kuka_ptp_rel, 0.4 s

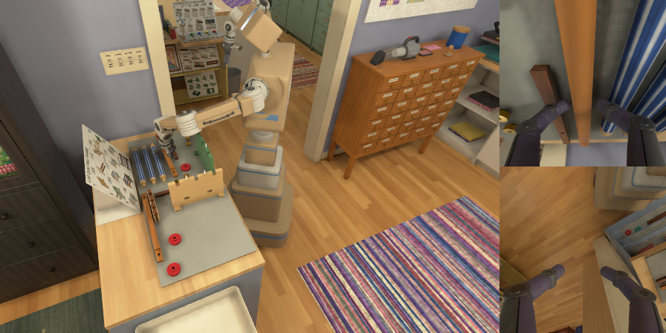R joints 152 58 -124 135 -79 25 72, 308 -350 299, 17 0 -99, 0 100 0, 50, tips 0 -34 146, 0 33 147. L joints 81 39 -108 75 -40 5 -14, 508 256 33, 26 -34 -91, 79 61 0, 35, tips 0 26 146, 0 -25 147. Torso joints 496. Base. Camera -142 1394 1116, 11 -72 -69, -98 -18 3

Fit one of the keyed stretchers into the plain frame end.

R: GRIP(50.4)
L: GRIP(22.6)
L: SET_thumb({thumb_x 0.0, thumb_y -7.0, thumb_z -0.7})
L: SET_index({index_x 0.0, index_y 8.2, index_z 0.7})
